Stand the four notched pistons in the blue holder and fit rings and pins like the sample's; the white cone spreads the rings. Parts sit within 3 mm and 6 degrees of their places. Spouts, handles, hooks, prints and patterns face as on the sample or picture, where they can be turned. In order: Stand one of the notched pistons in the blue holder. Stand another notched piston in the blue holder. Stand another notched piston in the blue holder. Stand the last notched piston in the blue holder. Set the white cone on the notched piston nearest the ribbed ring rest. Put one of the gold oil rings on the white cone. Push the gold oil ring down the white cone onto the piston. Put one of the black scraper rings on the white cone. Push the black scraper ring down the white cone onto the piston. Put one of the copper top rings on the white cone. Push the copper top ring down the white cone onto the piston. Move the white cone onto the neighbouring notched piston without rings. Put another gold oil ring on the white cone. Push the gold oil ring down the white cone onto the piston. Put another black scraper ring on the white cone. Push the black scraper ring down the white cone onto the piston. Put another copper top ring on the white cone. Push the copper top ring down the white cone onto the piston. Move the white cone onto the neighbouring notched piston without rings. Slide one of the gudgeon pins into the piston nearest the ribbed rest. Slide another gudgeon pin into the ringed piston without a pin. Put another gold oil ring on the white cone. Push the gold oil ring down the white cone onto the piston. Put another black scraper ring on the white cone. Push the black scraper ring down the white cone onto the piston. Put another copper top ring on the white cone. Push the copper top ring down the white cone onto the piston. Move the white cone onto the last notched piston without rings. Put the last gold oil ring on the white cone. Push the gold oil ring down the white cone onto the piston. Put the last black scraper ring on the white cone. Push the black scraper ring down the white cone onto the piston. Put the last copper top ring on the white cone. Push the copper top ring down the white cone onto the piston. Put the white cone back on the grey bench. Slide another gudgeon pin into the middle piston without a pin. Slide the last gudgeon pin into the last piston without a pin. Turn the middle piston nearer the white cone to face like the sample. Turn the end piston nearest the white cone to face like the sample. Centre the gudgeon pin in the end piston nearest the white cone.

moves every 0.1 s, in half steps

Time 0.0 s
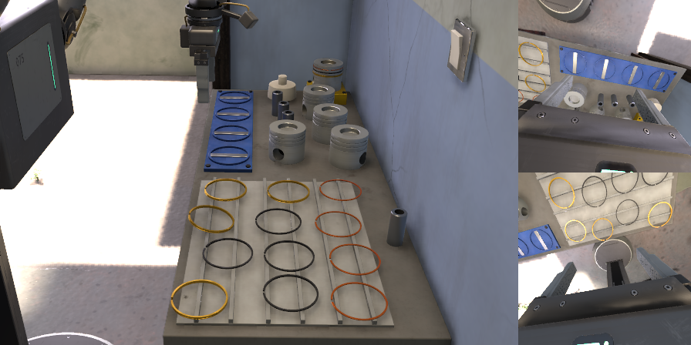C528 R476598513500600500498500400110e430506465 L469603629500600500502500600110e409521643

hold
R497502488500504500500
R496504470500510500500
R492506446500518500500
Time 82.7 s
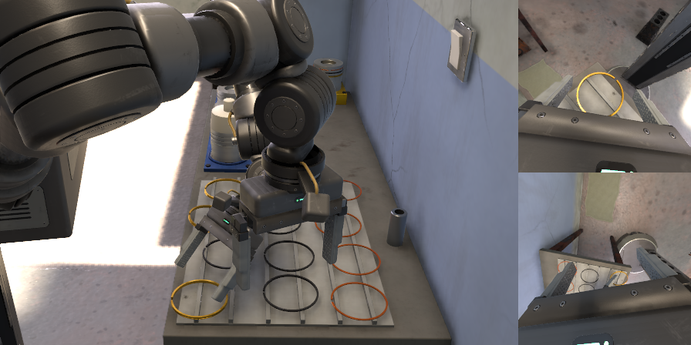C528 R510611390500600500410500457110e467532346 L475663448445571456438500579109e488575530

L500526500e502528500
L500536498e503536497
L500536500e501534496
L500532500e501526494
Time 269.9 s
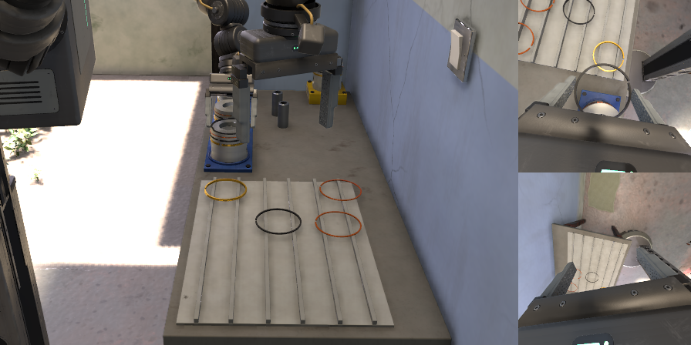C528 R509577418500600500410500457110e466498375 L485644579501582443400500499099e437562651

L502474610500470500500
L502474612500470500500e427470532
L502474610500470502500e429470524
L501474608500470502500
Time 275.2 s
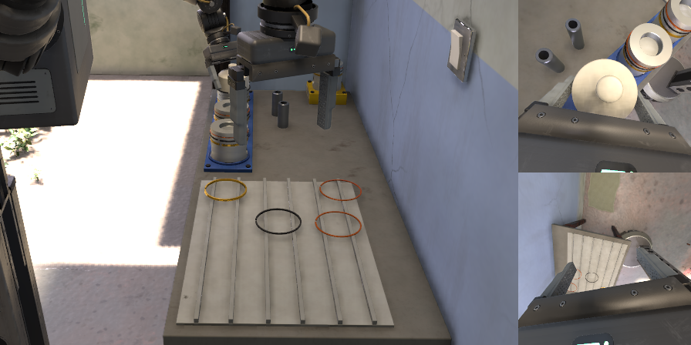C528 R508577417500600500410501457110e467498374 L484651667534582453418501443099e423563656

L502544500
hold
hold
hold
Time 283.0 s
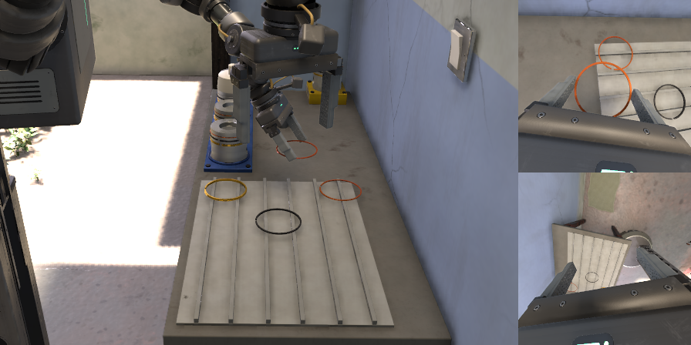C528 R509577418500600500410500457110e466498375 L526653566555582483469500405100e463572628

L461472601500512500500
L462470598500510500500
L462470598498510502500
L461472601498512502500
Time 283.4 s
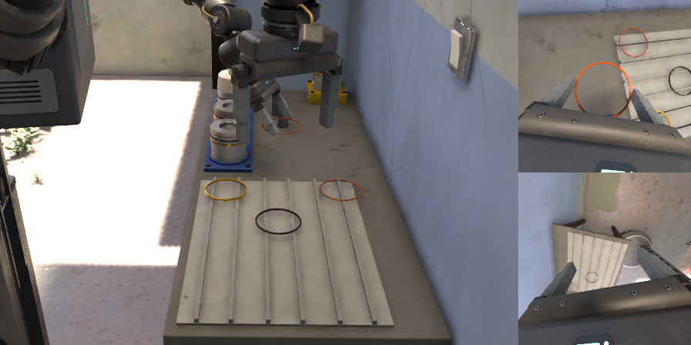C528 R509577418500600500410500457110e467498375 L518647584553582479463500407100e445566645

L463472600500512500500
L463472600500512500500
L462472598500512500500
L461472601500512500500
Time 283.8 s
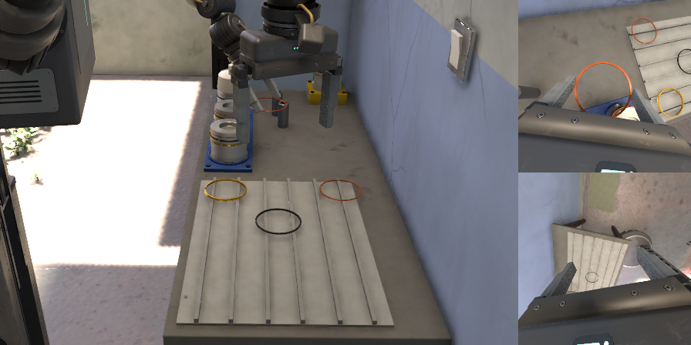C528 R509577418500600500410500457110e467498375 L509640608551582473453500412100e426560655

L462472598500510500500e424468527
L461472601500510500500
L461472601500512500500
L461472601500512500500
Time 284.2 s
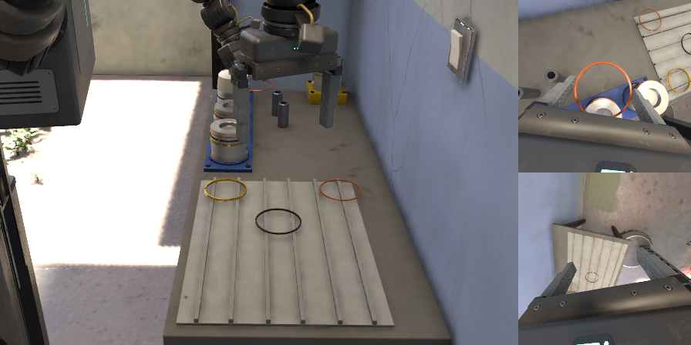C528 R509577418500600500410500457110e466498375 L500634629549582469446500416100e410554660

L462472598500510500500
L463472600500510502500
L462472598500512502500
L462472598500512500500
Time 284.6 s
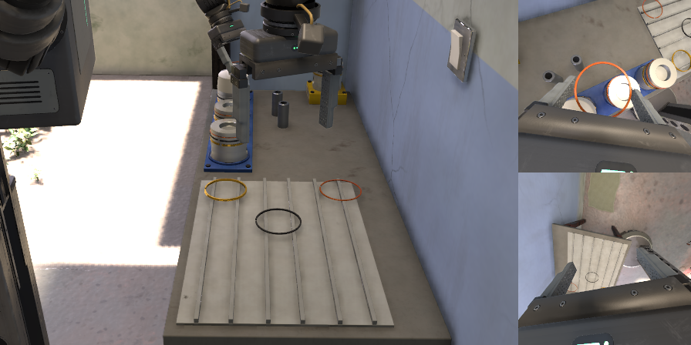C528 R509577418500600500410500457110e466498375 L492629648546582465440500420100e402552661

L462480596502510500500
L467506585502510500500
L474534569500508500500
L487548542
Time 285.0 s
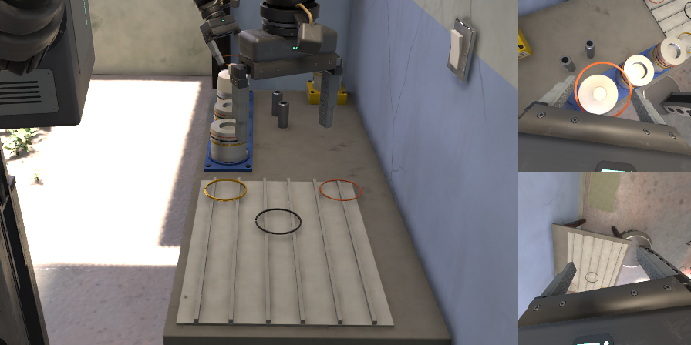C528 R509577418500600500410500457110e466498375 L484631667544581462434500425100e402552661

L496542517
L498524500
L498508498
hold
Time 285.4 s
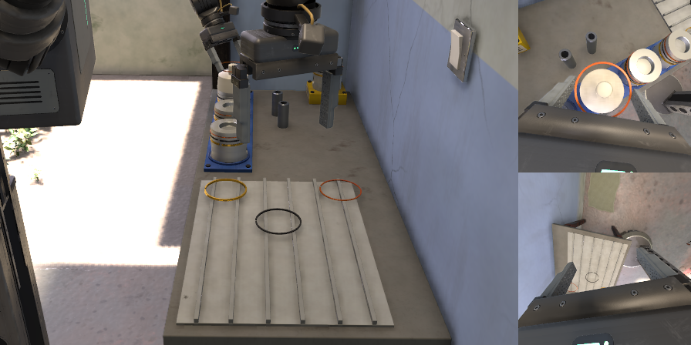C528 R509577418500600500410500457110e466498375 L484636668543582462434500425100e404554661

hold
L502510500
L502524500
L500534500
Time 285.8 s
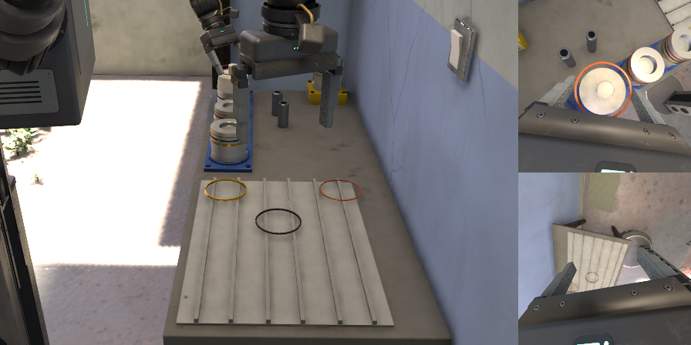C528 R509577418500600500410500457110e466498375 L484639668543582462434500425100e405555660

L500536500
L500534500
L500528500500500500506
L500516500
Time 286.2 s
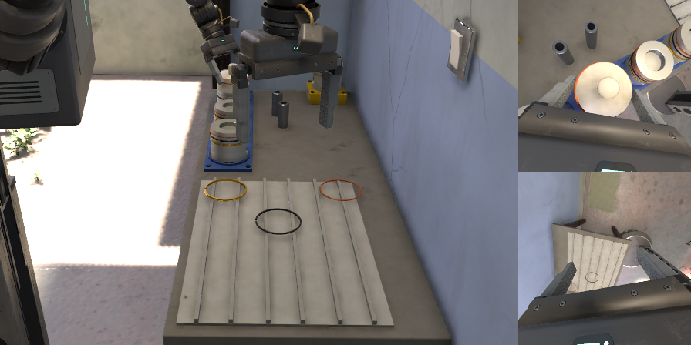C528 R509577418500600500410500457110e466498375 L484645668543582462434500425100e407558660

hold
L500500500
L500498500502500502500
L502494498505500505500
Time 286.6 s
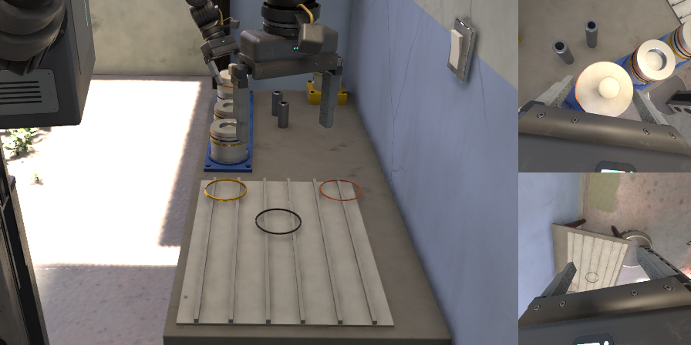C528 R509577418500600500410500457110e466498375 L484646668543582463434500425106e407558660

L505488495508500507500
L505486493508500508500e508482500
L503486495506500509500
L502492498
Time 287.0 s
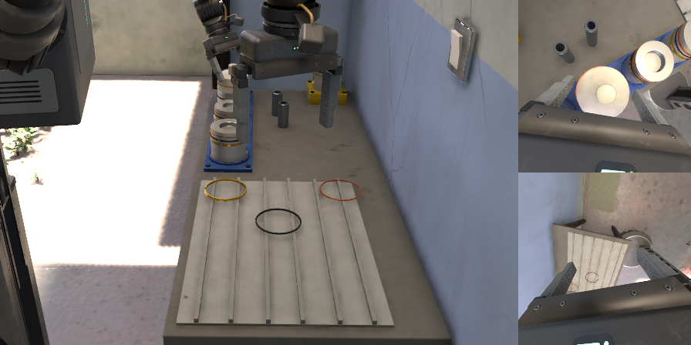C528 R509577418500600500410500457110e467498375 L485643667538586467434500425106e409555660

hold
hold
L500498500500502500490
L500498500
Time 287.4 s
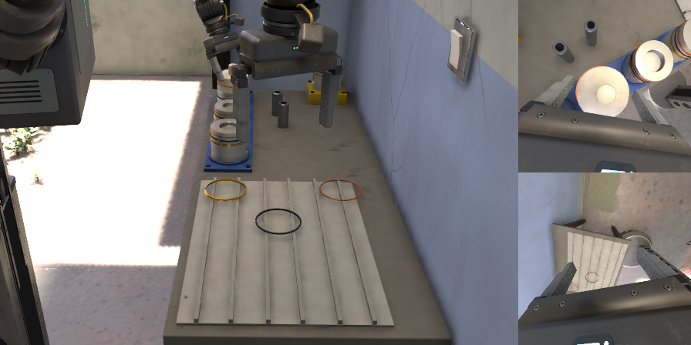C528 R509577418500600500410500457110e467498375 L485643667537587467434500425106e410555660

hold
hold
L500502500
L500516500
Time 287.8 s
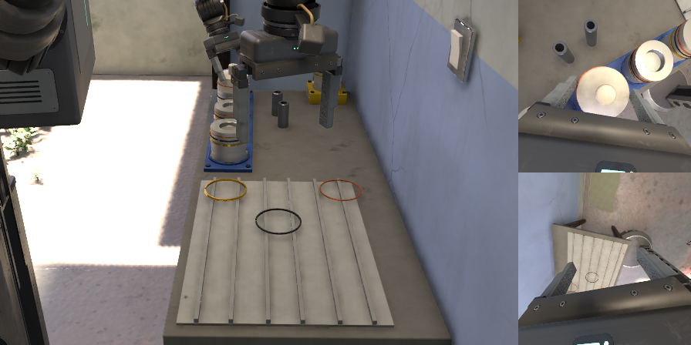C528 R509577418500600500410500457110e467498375 L485643667537587467434500425096e410555660

L500528500500500500503
L498536500
L498536500
L498540500
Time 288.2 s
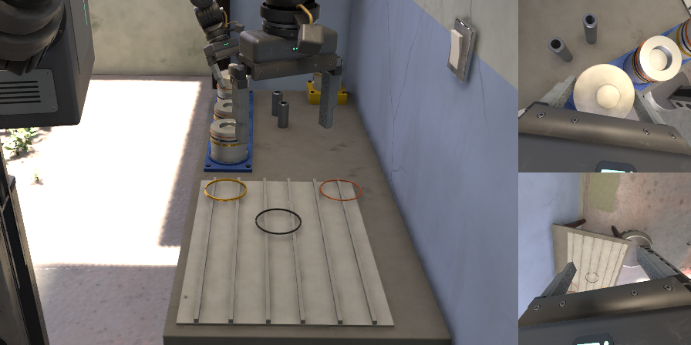C528 R509577418500600500410500457110e467498375 L486648667538586466434500425099e411557659

L498542500
L497544503
L497546503
hold
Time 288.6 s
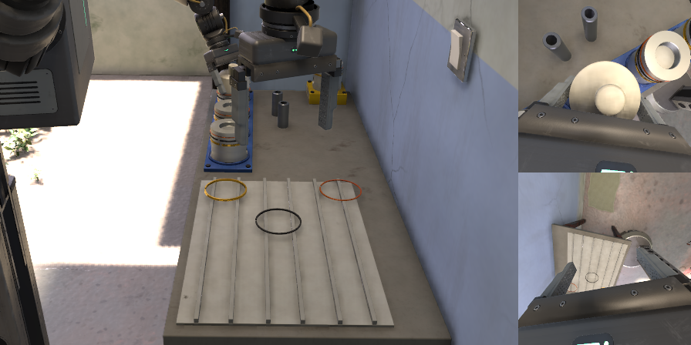C528 R509577418500600500410500457110e467498374 L486654667538586466434500425099e413559659

hold
hold
hold
L497508503500498502510
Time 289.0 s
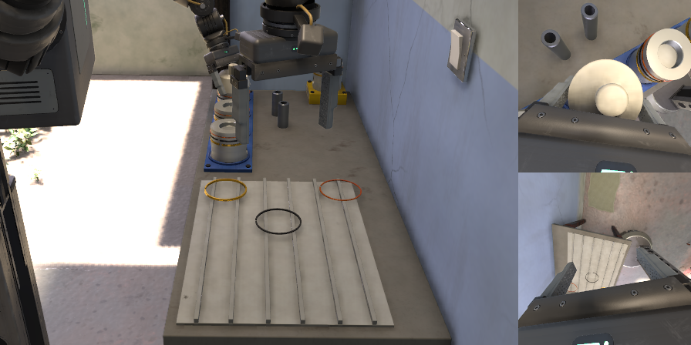C528 R509577418500600500410500457110e466498375 L486654667538586466434500425099e413560659

hold
hold
L500506500
L502498500
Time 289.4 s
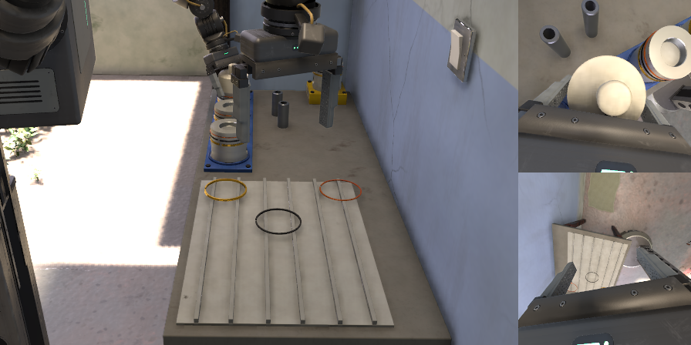C528 R509577418500600500410500457110e466498375 L485655667537587467434499425109e413560659

L502478498
L500456498
L498432500502498500500
L498416502503494503460
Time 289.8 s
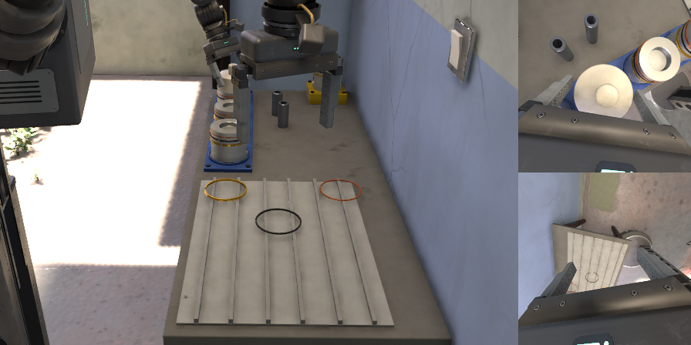C528 R509577418500600500410500457110e467498375 L485644667538587468435500424109e410556660

L497414503504486507460
L495424503506478509460
L497444505506478509460
L498464502506486507473
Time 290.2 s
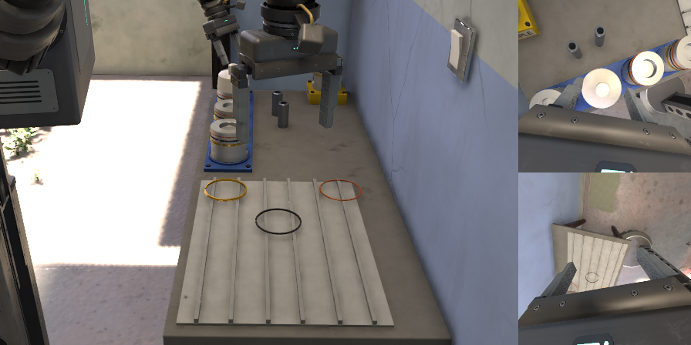C528 R509577418500600500410500457110e467498375 L484630668537590477446500416067e404550661

L498482502503492503500
hold
hold
hold
hold
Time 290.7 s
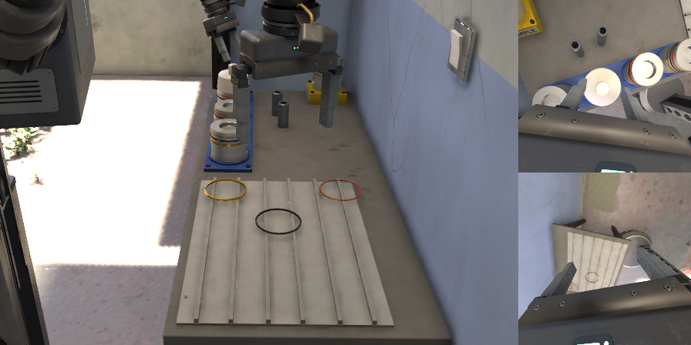C528 R509577418500600500410500457110e467498375 L484629668536591478448500414062e403550661

hold
L502514498500500500488
L502528500
L500538500
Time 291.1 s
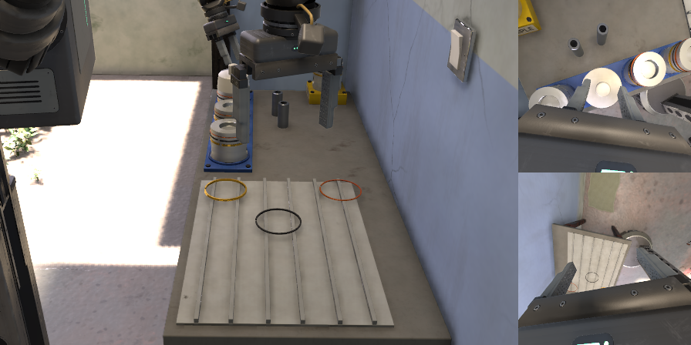C528 R509577418500600500410500457110e467498375 L485631668536591478448500414050e404551661

L500540500
L498534500
L498526500
L498514500500500500500
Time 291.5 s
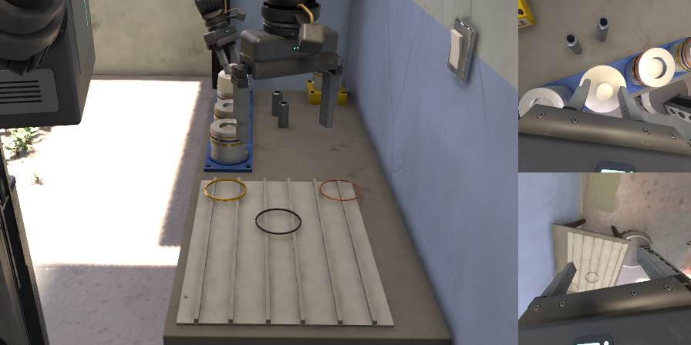C528 R509577418500600500410500457110e467498375 L484639668536591478448500414050e405553661

hold
hold
L500498500500500500464
hold
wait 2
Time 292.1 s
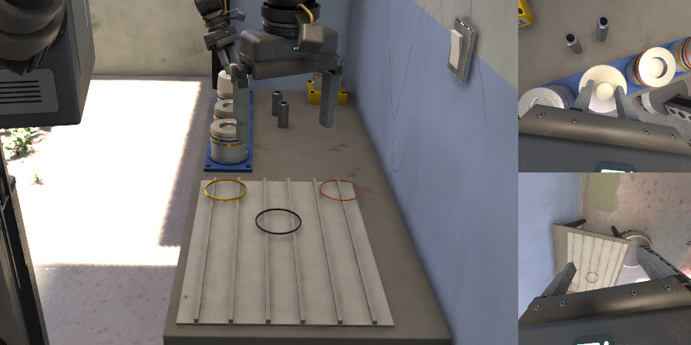C528 R509577418500600500410500457110e467498375 L484639668536591478448500414031e405553661

hold
hold
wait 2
L500478500
L502460508500498500500
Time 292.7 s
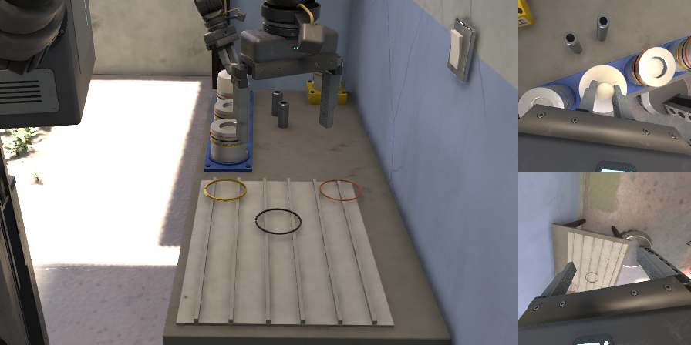C528 R509577418500600500410500457110e466498375 L484638668536591478448500414028e405553661

L503460542500486500500
L501472582500472500500
L501484606500464498500
L502492612502462498500e532496497
